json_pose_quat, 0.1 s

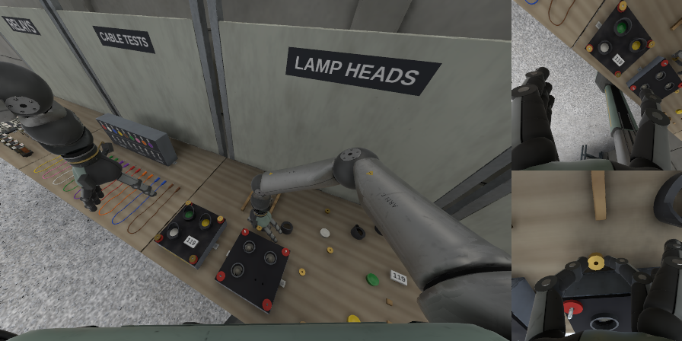R 492 -21 37, 0 0 -100, -47 -88 0, 20, tips 0 -21 144, 23 95 136, 0 17 146, -23 90 139. L 425 381 390, -1 0 -100, 17 -98 0, 126, tips 0 76 145, 23 -74 147, 0 -74 147, -23 -74 147. Base. Camera 136 2 801, 69 -1 -73, -1 -100 0
{"right": {"position": [0.492, -0.021, 0.037], "rotation": [0.001, -0.970, 0.243, 0.003], "gripper": 0.020, "thumb": [0.000, -0.021, 0.144], "index": [0.023, 0.095, 0.136], "middle": [0.000, 0.017, 0.146], "ring": [-0.023, 0.090, 0.139]}, "left": {"position": [0.425, 0.381, 0.390], "rotation": [0.002, 0.996, 0.087, -0.003], "gripper": 0.126, "thumb": [0.000, 0.076, 0.145], "index": [0.023, -0.074, 0.147], "middle": [0.000, -0.074, 0.147], "ring": [-0.023, -0.074, 0.147]}, "base": [0.000, 0.000, 0.000]}

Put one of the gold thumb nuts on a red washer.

{"right": {"position": [0.485, -0.022, 0.076], "rotation": [0.000, -0.976, 0.218, 0.003], "gripper": 0.005, "thumb": [0.000, -0.008, 0.140], "index": [0.023, 0.088, 0.140], "middle": [0.000, -0.002, 0.138], "ring": [-0.023, 0.090, 0.140]}}
